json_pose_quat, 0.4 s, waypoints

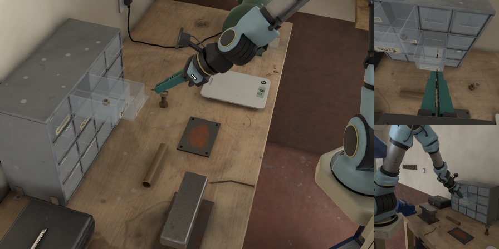R 478 -551 232, 54 -50 -67, -68 -73 0, 3. Camera 858 220 918, -38 -62 -69, -88 48 5
{"arm": {"position": [0.478, -0.551, 0.232], "rotation": [0.147, 0.851, -0.334, 0.377], "gripper": 0.003}}

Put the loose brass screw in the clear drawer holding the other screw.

{"arm": {"position": [0.518, -0.566, 0.262], "rotation": [0.147, 0.854, -0.355, 0.352]}}
